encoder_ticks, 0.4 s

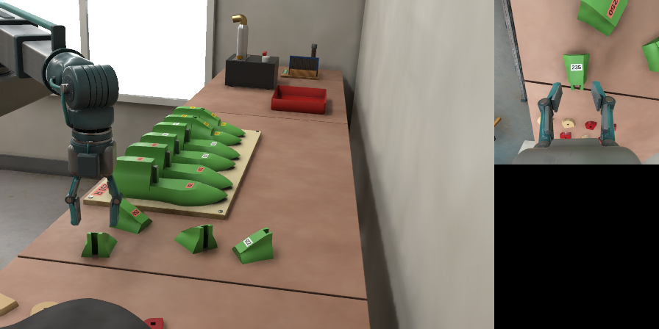R joints 44 87 115 115 0 -87 -145, 547 -476 72, 0 0 -100, 98 20 0, 52. Torso joints 623. Camera 907 -1310 493, -11 94 -33, 99 14 5
2545,3040,115,115,2045,1055,394,52,623

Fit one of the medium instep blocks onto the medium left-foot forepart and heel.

2543,3018,115,115,2045,1077,396,52,623
